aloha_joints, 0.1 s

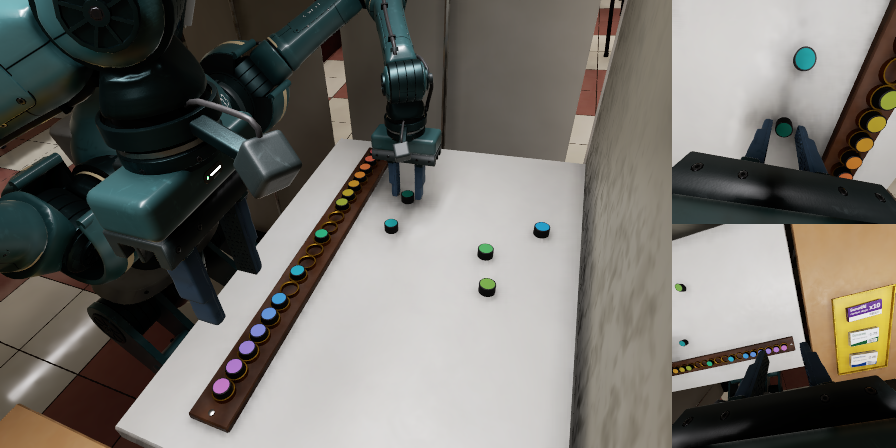R joints 154 48 -125 87 -51 109 -148, 400 -311 280, 0 0 -100, 0 -100 0, 44. L joints 128 42 -125 118 112 -71 -26, 390 173 25, 0 0 -100, -100 0 0, 32. Torso joints 247. Base. Camera 607 -492 532, -38 67 -63, 91 40 -12
[2.238, 0.725, -2.190, 2.059, 1.955, -1.239, -0.457, 0.30, 2.694, 0.832, -2.183, 1.510, -0.897, 1.910, -2.577, 0.40, 0.247, 0.000, 0.000, 0.000]

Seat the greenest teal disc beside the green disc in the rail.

[2.232, 0.725, -2.193, 2.060, 1.947, -1.232, -0.454, 0.30, 2.694, 0.831, -2.183, 1.510, -0.897, 1.910, -2.576, 0.40, 0.247, 0.000, 0.000, 0.000]
